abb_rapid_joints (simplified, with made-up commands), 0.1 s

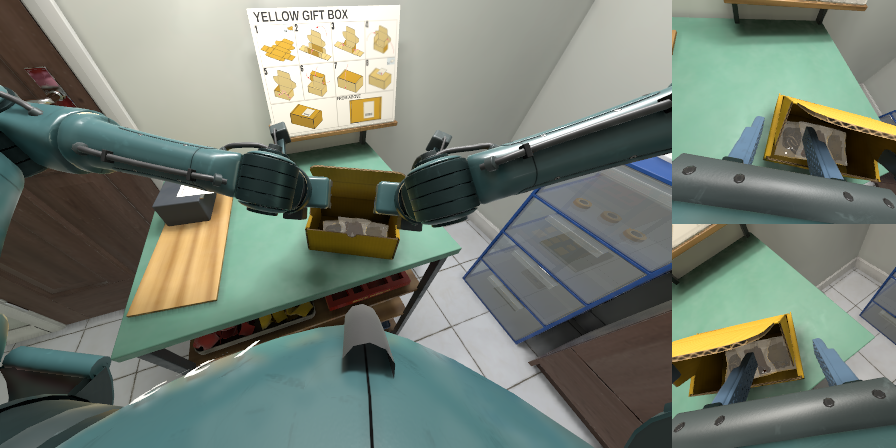R joints 119 27 -118 130 57 -74 113, 448 -84 914, 68 0 -73, -3 -100 -2, 71. L joints 101 38 -102 132 46 -83 99, 459 97 916, 72 -4 -69, -3 -100 3, 50. Torso joints 289. Base. Head 6 47. Camera 108 8 1216, 68 7 -73, 10 -100 0
T_ROB_R: MoveAbsJ [119.4,27.1,-118.1,130.0,57.4,-73.5,113.1], v10, fine, tool0;
T_ROB_R: g_MoveTo 71.1;
T_ROB_L: MoveAbsJ [100.9,37.6,-101.9,131.5,46.3,-82.8,99.0], v10, fine, tool0;
T_ROB_L: g_MoveTo 49.6;
Set_torso [288.9];
Set_base [0.0,0.0,0.0];
Set_head [5.7,47.1];

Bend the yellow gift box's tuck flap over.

T_ROB_R: MoveAbsJ [122.5,36.8,-118.8,129.9,65.1,-61.9,91.5], v400, fine, tool0;
T_ROB_R: g_MoveTo 85.1;
T_ROB_L: MoveAbsJ [101.2,48.9,-102.2,137.0,40.5,-71.1,89.9], v500, fine, tool0;
Set_torso [290.0];
Set_base [0.1,0.0,0.0];
